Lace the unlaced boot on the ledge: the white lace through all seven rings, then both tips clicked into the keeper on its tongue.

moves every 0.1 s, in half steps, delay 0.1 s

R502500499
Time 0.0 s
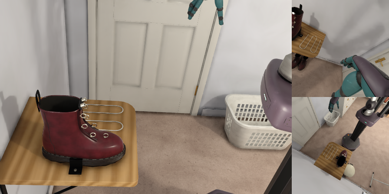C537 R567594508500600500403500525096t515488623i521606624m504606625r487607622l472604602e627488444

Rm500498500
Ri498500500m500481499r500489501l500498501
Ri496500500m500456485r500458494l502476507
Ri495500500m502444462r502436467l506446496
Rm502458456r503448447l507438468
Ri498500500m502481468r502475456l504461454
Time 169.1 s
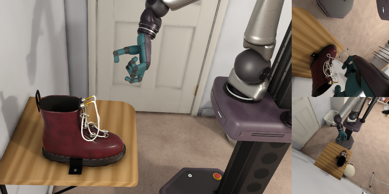C537 R493618438421544457559573465032t515514608i516579609m506544574r490540566l479539560e589525447

hold
hold
hold
hold
hold
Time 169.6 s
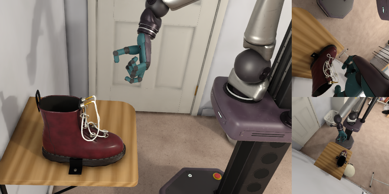C537 R493618438421544457559573465032t515514608i516579609m506544574r490540566l479539559e589525447

done
